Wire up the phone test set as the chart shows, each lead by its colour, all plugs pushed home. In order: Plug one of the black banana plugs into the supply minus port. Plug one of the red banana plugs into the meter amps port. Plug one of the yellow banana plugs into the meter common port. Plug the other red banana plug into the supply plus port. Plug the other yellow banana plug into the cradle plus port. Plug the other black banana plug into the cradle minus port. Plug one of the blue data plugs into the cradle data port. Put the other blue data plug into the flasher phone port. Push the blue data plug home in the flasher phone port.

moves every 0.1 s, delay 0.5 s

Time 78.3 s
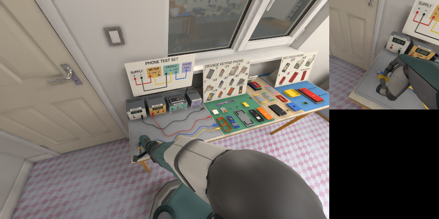C552 R468661302459591490481503598003t518532605i519555608m507545563e527541245 E546552

R520505529487525506500t500504498i501493496
R520504529488526506500i502492495
R520504528488526506500t500505498i502491495
R520504528489526506500i502490494
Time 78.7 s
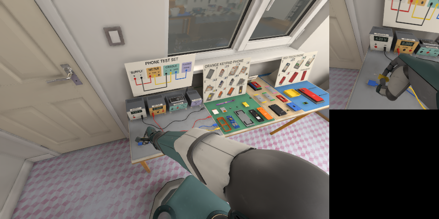C552 R474657312448584488512521597003t518532605i519555607m507545563e532539244 E546552

R520504528489526506500
R520504529489526505500t500504497
R519505529489526505500
R517507530490525504500
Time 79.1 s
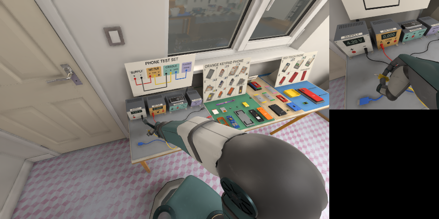C552 R481658325436577495544542579002t518534606i519556608m507545563e533541250 E546552

R514508532491522504500
R508511532494516503500
R503514529497510502500
R499512522499505501500
